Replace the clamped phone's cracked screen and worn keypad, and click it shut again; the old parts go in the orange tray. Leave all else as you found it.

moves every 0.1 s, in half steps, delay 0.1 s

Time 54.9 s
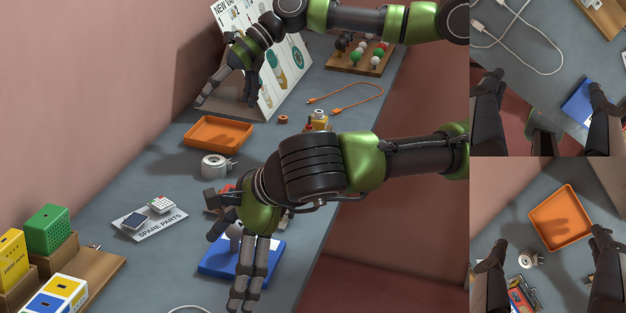C529 R498651582464593504572526565126t500425646i512574647m488574647e615597570 L502651439464593496471492595126t500575645i512426647m488426647e609595453

R502498500 L502498500
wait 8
R504498496500500502500t500501500i500499500m500499500 L504496498498500502500t500499500i500501500m500501500
R508496476502494508500t500509500i500491500m500491500 L514478490492504508500t500491500i500509500m500509500
R517492448504488514500t500512500i500488500m500488500 L526458481482510516500t500488500i500512500m500512500
R528488415506480524500t500511500i500489500m500489500 L543442467474514523500t500489500i500511500m500511500
R538486389505474530500t500510499i500490499m500490499 L557438455467516527500t500489500i500511500m500511500
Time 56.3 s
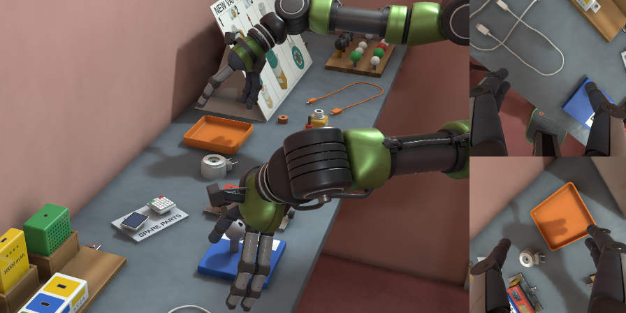C529 R499651579461592503569527567116t500433646i512565647m488565647e617597570 L503649438461592494473495596116t500567646i512434647m488434647e611596454

R543484371503470536500t500511500i500489500m500489500 L565440445463518529500t500489500i500511500m500511500
R545486363501468536500t500511500i500489500m500489500 L571444439459518529500t500489500i500511500m500511500
R543488361497466534500t500512500i500488500m500488500 L571448437459518529500t500489500i500511500m500511500
R543490361491466532500t500511500i500489500m500489500 L571452437459516527500t500489497i500511496m500511496
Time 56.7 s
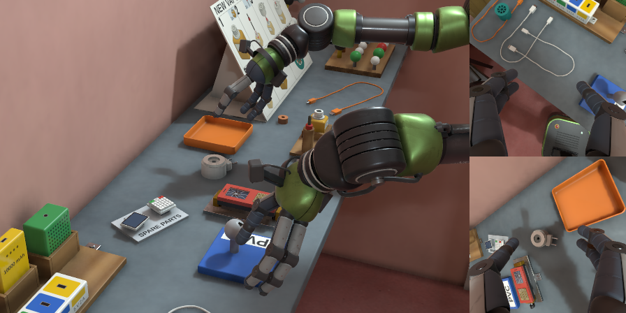C529 R504649560445584499553536577089t500446646i512552647m488552647e630596568 L512639430446582482482509598090t500554646i512447647m488447647e624597458

R541492363487464526500t500511500i500489500m500489500 L563456443461514525500t500489493i500511492m500511492
R541492363486464522500t500512499i500491499m500491499 L555464453468510519500t500488487i500513486m500513486
R541490363492464512500t500502500i500498500m500498500 L537474469478506514500t500488486i500512487m500512487
R541490359500466504500t500511498i500491499m500491499 L522486484t500491492i500507494m500507494
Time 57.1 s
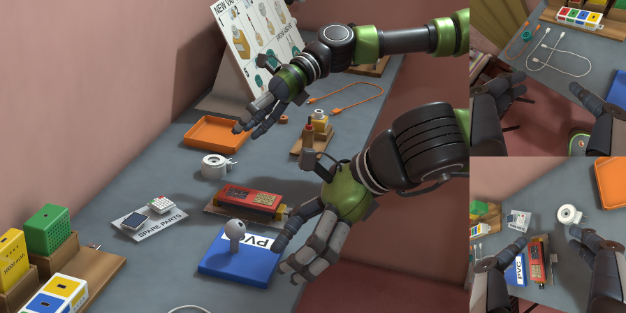C529 R510647538435574484532546583063t500460646i512540647m488540647e636595571 L522632421433569471487528595060t500540639i512463639m488463639e635596465

R539488357514470498500t500499500i500500501m500500501 Lt500491497i500505498m500505498
R539488357524474496500t500498500i500501500m500501500 Lt500499498i500501498m500501498
R539488355532476499500 Lt500499498i500502498m500502498
R541488355536478503500 Lt500496497i500504498m500504498
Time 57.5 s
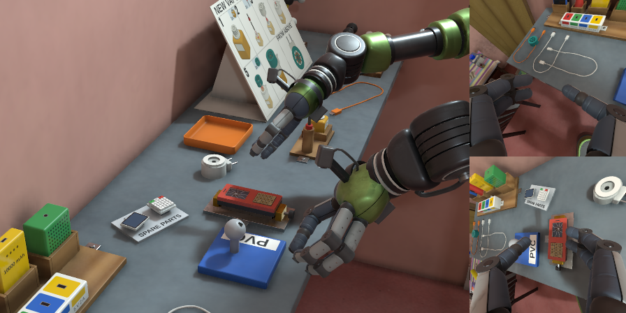C529 R516646516437574477517542589057t500463645i512537647m488537647e634596574 L524630419431565469487532594041t500529631i512471632m488471632e637596467

R541488355540480509500 Lt500499500i500501500m500501500
R541488357542482513500
R541488359542484517500
R539488365538484519500
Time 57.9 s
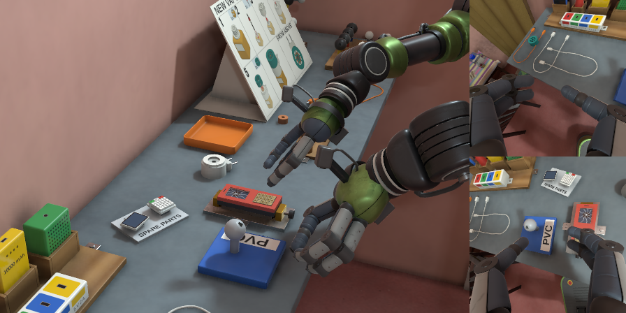C529 R522645493437577486505523597061t500460645i512539647m488539647e625597573 L524630418431565468487532594038t500528629i512473630m488473630e637596467

R534488385532488519500
R528490411524490514500
R519492446516494510500
R511496474 L502498502
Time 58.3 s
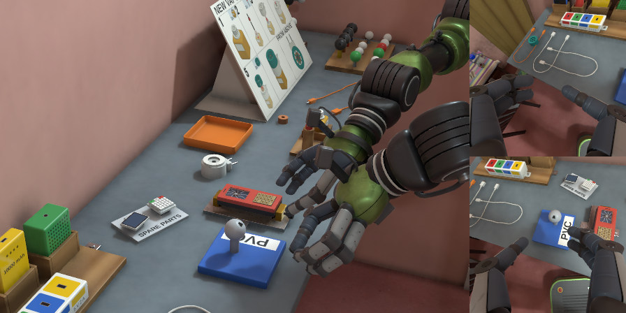C529 R528643474431572495497504600061t500460645i512539647m488539647e616596564 L524631418431565469487532594039t500529630i512473631m488473631e637596467

hold
hold
hold
hold
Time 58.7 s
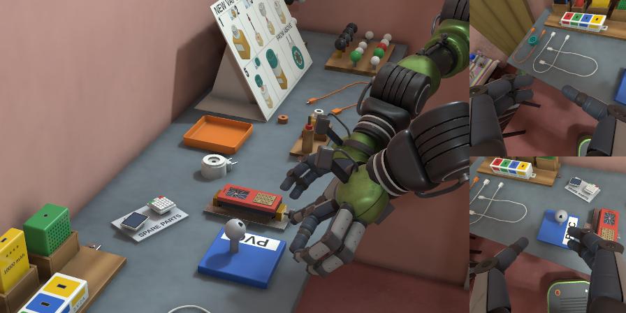C529 R529643470429571497496500600061t500460645i512539647m488539647e615596561 L524630418431565469487532594039t500529630i512472631m488472631e637596467

hold
hold
R504498504 L504496502
hold
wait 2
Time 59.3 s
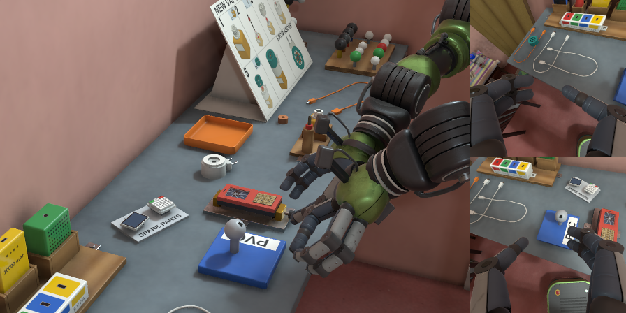C529 R529643470429571497496500600061t500460645i512539647m488539647e615596561 L524630418431565469487532594039t500529630i512472631m488472631e637596467

hold
B500500499
B501501491
B501503476
B502505459
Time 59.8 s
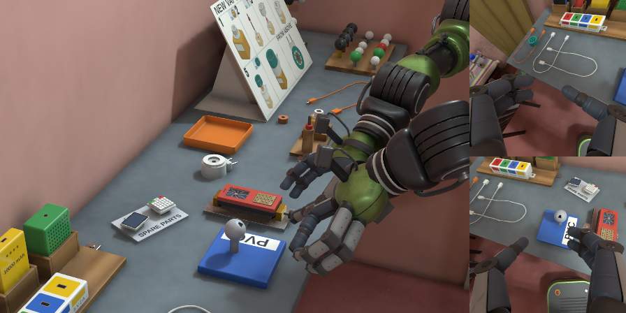C529 R528643471429571497496500600061t500460645i512539647m488539647e615596562 L524630419431565469488532594039t500529630i512472631m488472631e636596467

B503506445
B505507434
B505508429
B505508428
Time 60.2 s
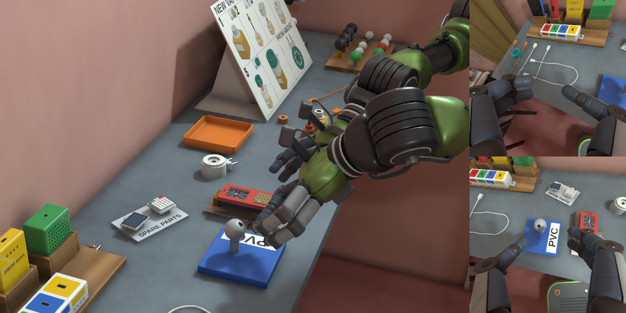C529 R522643486430571508511500599061t500460645i512539647m488539647e621596563 L510630435427565479502532595039t500529630i512472631m488472631e628596466

B505507433
L504498501 B504506442
B503504456
B501503472
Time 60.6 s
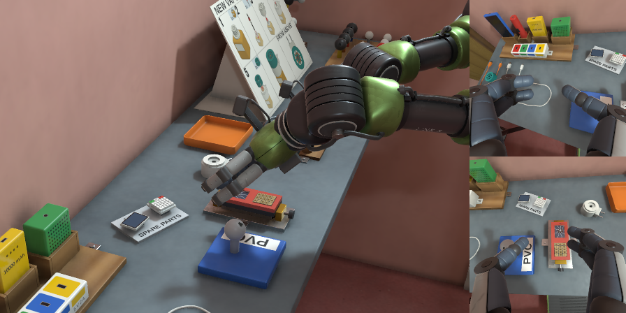C529 R517643506432571521529500596061t500460645i512539647m488539647e629596563 L495630459425565493520532593039t500529630i512472631m488472631e617596466

hold
hold
hold
hold
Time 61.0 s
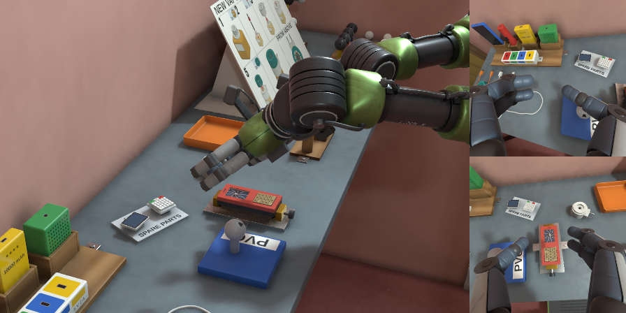C529 R516643512433571524534500594061t500460645i512539647m488539647e631596563 L492630465424565497524532592039t500529630i512472631m488472631e615596467

hold
hold
R503506501e500506500 L503504501e500506500
R504520500e500520500 L504518500e500520500
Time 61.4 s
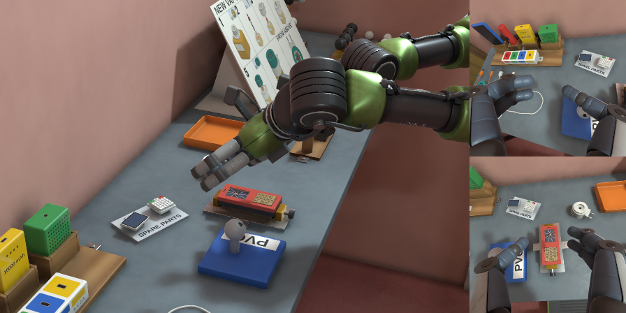C529 R516643512433571524534500594061t500460645i512539647m488539647e631596563 L492630465424565497524532592039t500529630i512472631m488472631e615596467

R504538500e500538500 L504538500e500538500
R504556500e500550500 L504556500e500550500
R503564501e499556498 L503564501e500556500
R501564502e499556498 L503564501e500556500
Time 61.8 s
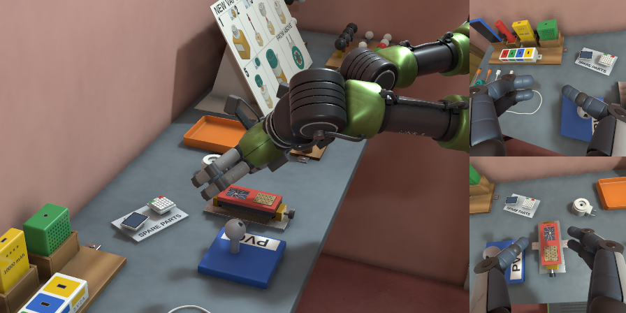C529 R517648511433571524534500594061t500460645i512539647m488539647e631601563 L493635465424565497524532592039t500529630i512472631m488472631e615600467

R501556502e500556500 L503556501e500556500
R503542501e500556500 L503542501e498556501
hold
hold
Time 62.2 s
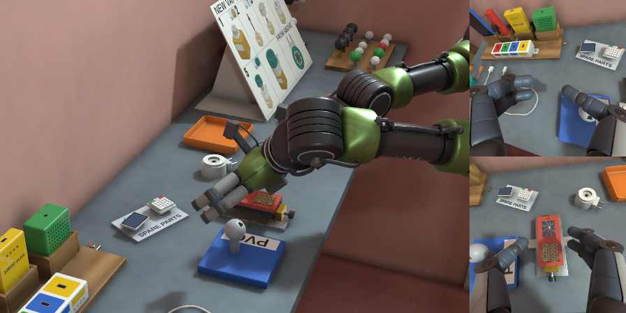C529 R516657512433571524534500594061t500460645i512539647m488539647e631610563 L492645465424565497524532592039t500529630i512472631m488472631e615609467

hold
hold
R499502503495500487500
R493502505490500474500
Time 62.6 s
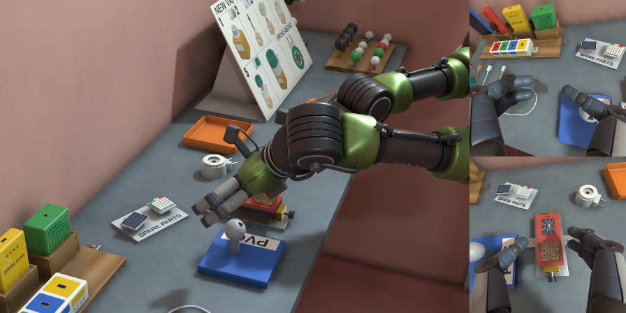C529 R516658512434571524534500594061t500460645i512539647m488539647e631612563 L493646465424565497524532592039t500529630i512472631m488472631e615611467

R489502504485500461500
R489502504483500457500
R489504504482500453500
R489504504484500453500
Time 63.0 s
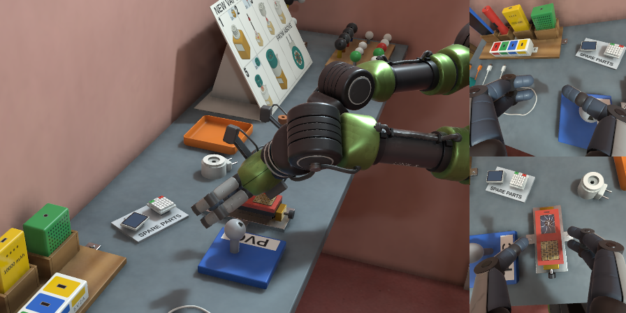C529 R515660512449584519534500594061t500460645i512539647m488539647e626611561 L492646465424565497524532592039t500529630i512472631m488472631e615611467

R490504506484500453500
R488504507484500453500
R488504507482500453500
R488504507482500453500
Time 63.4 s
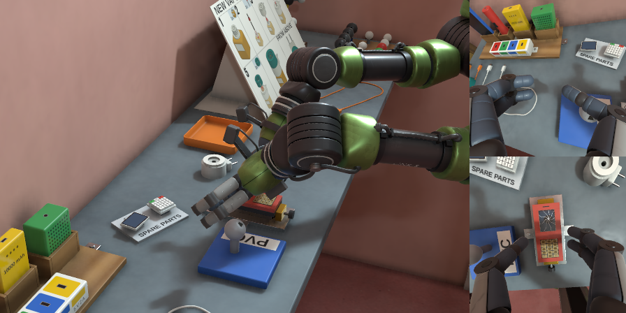C529 R513661513472595510534500594061t500460645i512539647m488539647e616609558 L493646465424565497524532592039t500529630i512472631m488472631e615611467

R490504506483500455500
R490502506484500459500
R493500505489500472500
hold
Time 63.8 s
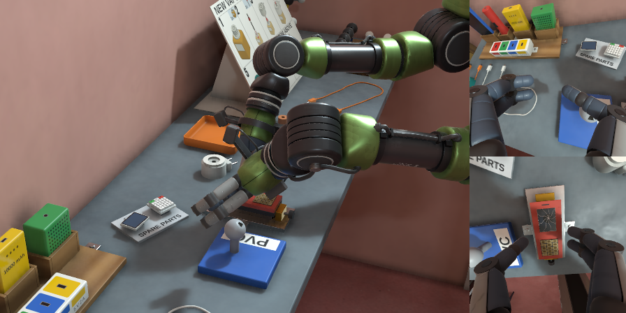C529 R512662513496600501534500594061t500460645i512539647m488539647e604605556 L492646465424565497524532592039t500529630i512472631m488472631e615611467

hold
hold
hold
hold
